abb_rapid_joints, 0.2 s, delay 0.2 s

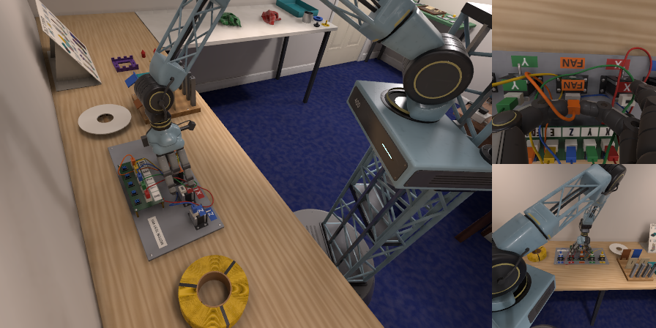R joints 26 62 32 96 134 -41 94, 725 -39 77, -9 1 -100, -44 90 5, 11, tips 0 -19 156, 30 95 176, 0 15 162, -30 95 176. Torso joints 665. Base. Camera 601 589 762, -14 -68 -72, -99 7 12
MoveAbsJ [26.1,62.3,31.7,96.0,134.4,-41.1,94.1], vmax, fine, tool0;
g_MoveTo 11.1;
Set_thumb [0.0,-19.1,155.7];
Set_index [30.3,94.6,176.1];
Set_middle [0.0,15.3,161.6];
Set_ring [-30.3,94.8,176.3];
Set_torso [664.7];
Set_base [0.0,0.0,0.0];

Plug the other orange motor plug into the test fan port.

MoveAbsJ [26.2,62.0,31.9,96.1,134.6,-41.3,94.0], vmax, fine, tool0;
g_MoveTo 0.0;
Set_thumb [0.0,-10.0,152.8];
Set_index [30.3,93.9,176.0];
Set_middle [0.0,-3.5,149.7];
Set_ring [-30.3,94.7,176.4];
